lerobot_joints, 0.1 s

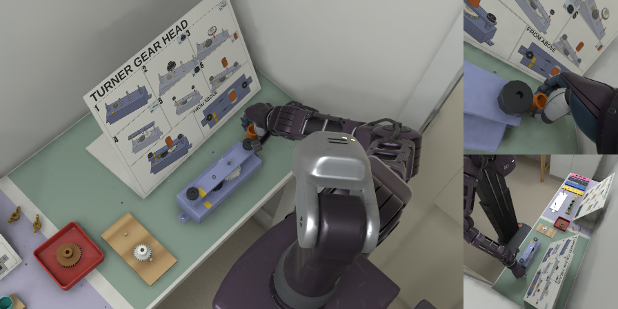R joints 5 53 -35 73 26 -25 46, 420 -416 34, 0 0 -100, 97 -26 0, 23, tips 13 21 104, 20 56 105, 5 57 105, -8 34 50, -18 33 45. Torso joints 852. Base. Camera 2 235 1323, 28 -39 -88, -72 -69 8
{"j1.pos": 5.0, "j2.pos": 53.4, "j3.pos": -35.0, "j4.pos": 73.0, "j5.pos": 26.0, "j6.pos": -25.1, "j7.pos": 45.8, "grip.pos": 28, "thumb_x.pos": 12.7, "thumb_y.pos": 21.0, "thumb_z.pos": 104.3, "index_x.pos": 20.4, "index_y.pos": 56.4, "index_z.pos": 105.2, "middle_x.pos": 5.4, "middle_y.pos": 56.7, "middle_z.pos": 104.8, "ring_x.pos": -8.1, "ring_y.pos": 33.6, "ring_z.pos": 50.3, "little_x.pos": -17.6, "little_y.pos": 32.7, "little_z.pos": 45.0, "t1.pos": 851.5, "forward.pos": 0.0, "left.pos": 0.0, "turn_left.pos": 0.0}

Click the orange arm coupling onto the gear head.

{"j1.pos": 3.3, "j2.pos": 61.0, "j3.pos": -34.8, "j4.pos": 83.9, "j5.pos": 27.6, "j6.pos": -29.8, "j7.pos": 49.9, "grip.pos": 10, "thumb_x.pos": 15.1, "thumb_y.pos": 45.0, "thumb_z.pos": 95.5, "index_x.pos": 18.2, "index_y.pos": 42.9, "index_z.pos": 101.2, "middle_x.pos": 4.8, "middle_y.pos": 45.4, "middle_z.pos": 100.1, "ring_x.pos": -8.2, "ring_y.pos": 33.6, "ring_z.pos": 48.9, "little_x.pos": -17.4, "little_y.pos": 33.1, "little_z.pos": 44.3, "t1.pos": 851.9, "forward.pos": 0.0, "left.pos": 0.0, "turn_left.pos": 0.0}
